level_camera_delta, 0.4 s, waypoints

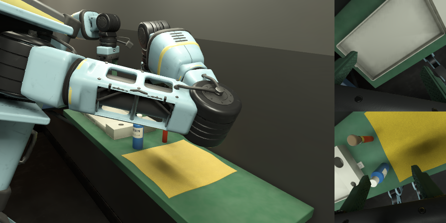R -22 235 760, 5 98 19, 37 16 -92, 72. L -225 223 1070, 0 100 0, -22 0 -97, 110. Base. Camera 401, 2 32 95, 100 -7 0

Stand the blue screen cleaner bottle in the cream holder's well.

R449527544479506505500 L495528524500529499500 B500500500
